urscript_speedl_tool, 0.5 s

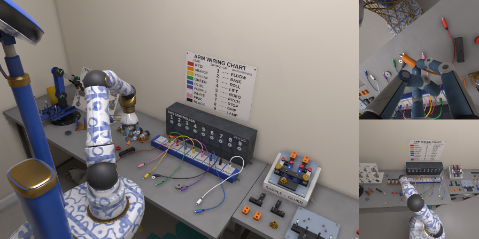R -249 864 1183, -2 96 -26, 14 26 95, 14, tips 0 28 101, 8 -2 142, -9 -1 142. Base. Camera 1841, 0 53 85, 100 -1 0

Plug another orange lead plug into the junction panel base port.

speedl(in_tool([-0.064, 0.016, -0.226, -0.69, -0.22, -0.18]), a=5)
rq_move(229)
set_thumb([0.000, 0.000, 0.000])
set_index([0.000, 0.000, 0.000])
set_middle([0.000, 0.000, 0.000])
set_base([0.000, 0.000, 0.000])
